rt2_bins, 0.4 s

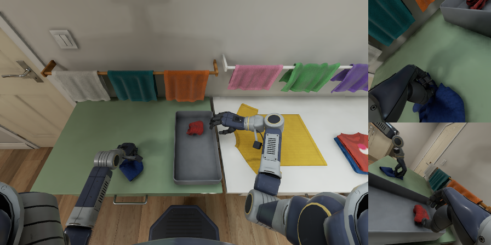R 486 -154 953, 17 44 -88, 33 82 47, 37, tips 15 21 124, 21 73 125, 4 73 125, -13 73 122, -28 76 109. L 401 262 816, -8 0 -100, -100 3 8, 0, tips 17 -43 121, 21 -58 125, 4 -57 124, -12 -54 121, -28 -56 109. Base. Head 0 55. Camera 104 0 1559, 57 0 -82, 0 -100 0

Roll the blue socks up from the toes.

0 128 128 128 128 128 128 156 128 128 128 128 128 128 128 128 128 128 128 128 128 128 128 128 128 129 127 127 127 255 128 127 128 128 130 127 128 129 128 128 130 128 128 130 128 128 128 128 128 128
